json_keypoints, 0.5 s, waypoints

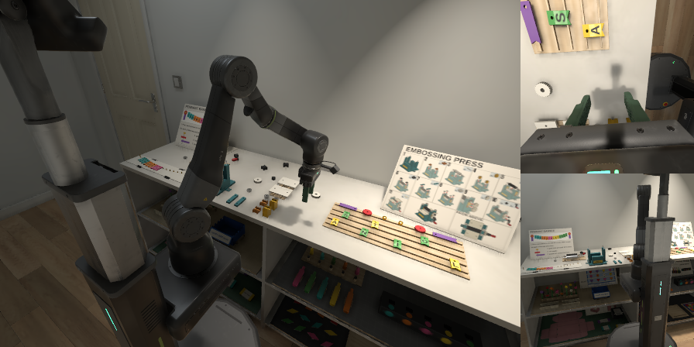R 465 -245 120, 1 1 -100, -100 -4 -1, 57. Base. Camera -307 -489 654, 75 45 -49, 53 -85 1
{"arm": {"points": [463.9, -245.3, 239.5, 503.1, -243.2, 119.8, 426.2, -246.2, 119.3]}, "base": [0.0, 0.0, 0.000]}

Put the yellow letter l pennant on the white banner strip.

{"arm": {"points": [477.1, -445.5, 200.7, 516.3, -444.2, 80.9, 439.5, -447.3, 80.4]}}
